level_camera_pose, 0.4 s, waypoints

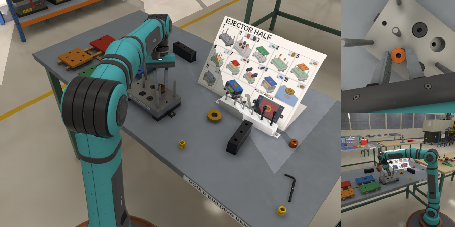R -33 710 906, 3 93 -37, -99 -1 -10, 26. Base. Camera 793, 0 69 72, 100 -1 0
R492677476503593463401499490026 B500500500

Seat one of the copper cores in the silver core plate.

R492678478505584447401500490000
